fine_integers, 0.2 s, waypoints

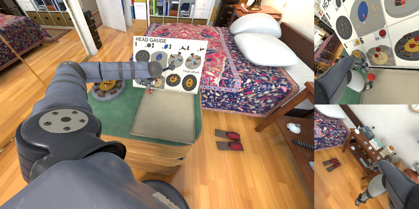R 539 -212 294, 0 0 -100, 80 -60 0, 96, tips 15 -12 123, 21 106 124, 4 106 125, -13 107 122, -28 104 102. L 502 435 53, 0 0 -100, -42 -91 0, 34, tips 15 -22 124, 24 -71 125, 6 -71 125, -10 -40 66, -21 -39 59. Base. Camera 109 49 554, 49 41 -77, 64 -77 0
53925,-21169,29398,-28111,-13986,73,9600,1494,-1204,12306,2111,10565,12424,395,10633,12532,-1255,10669,12163,-2816,10436,10223,50222,43474,5250,30667,-6678,-18,3353,1527,-2225,12438,2384,-7055,12511,598,-7101,12527,-974,-4040,6622,-2108,-3900,5922,0,0,0

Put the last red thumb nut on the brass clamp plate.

53942,-21151,29393,-28111,-13986,75,9600,1492,-1200,12307,2112,10562,12425,393,10631,12533,-1256,10666,12164,-2816,10434,10224,50209,43456,3903,30642,-6816,-1,3371,1493,-2306,12424,2383,-7060,12509,622,-7056,12507,-983,-4028,6597,-2100,-3965,5849,1,2,-3
